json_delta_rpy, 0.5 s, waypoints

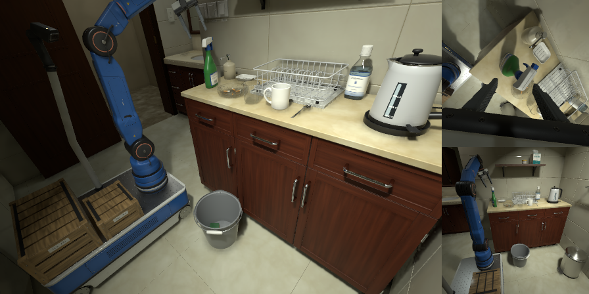R 740 -198 1150, 15 -32 -94, 62 -71 34, 85. Camera -84 -1195 1241, 56 62 -55, 70 -71 -9

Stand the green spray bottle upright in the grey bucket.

{"arm": {"position": {"x": 6.4, "y": -25.0, "z": 8.6}, "rotation": {"roll": 17.8, "pitch": -6.8, "yaw": -13.4}}}
